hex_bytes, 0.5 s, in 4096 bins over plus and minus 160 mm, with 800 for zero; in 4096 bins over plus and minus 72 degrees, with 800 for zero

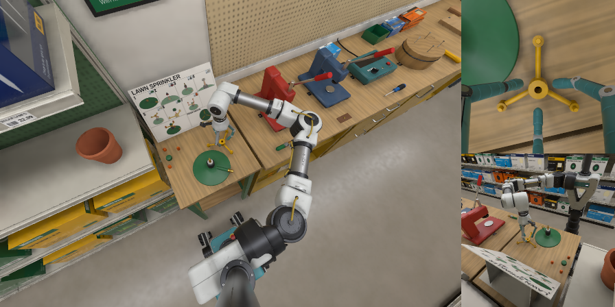R -49 865 484, 0 100 0, 31 0 95, 50, tips 0 -32 199, 27 16 199, -27 15 199. Camera 908, 0 91 42, 100 0 0

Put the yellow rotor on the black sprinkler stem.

7FA80A8B7800800800B68800800800800800800800800800
